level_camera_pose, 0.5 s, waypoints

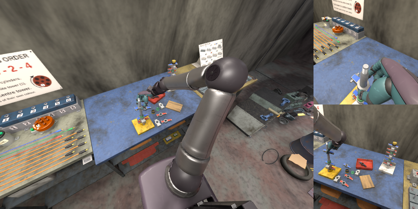R -109 561 483, -32 87 -39, -78 0 63, 13, tips 15 27 124, 15 65 125, 7 45 63, -10 43 56, -22 42 51. Base. Head -19 48. Camera 1638, 0 75 66, 100 0 0
R473640371468587461422500563013t500500500i500500500m500500500r500500500l500500500 B500500500 E500500

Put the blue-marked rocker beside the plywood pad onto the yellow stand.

R473659371468587461422500563000t502522493i504479493m500499501
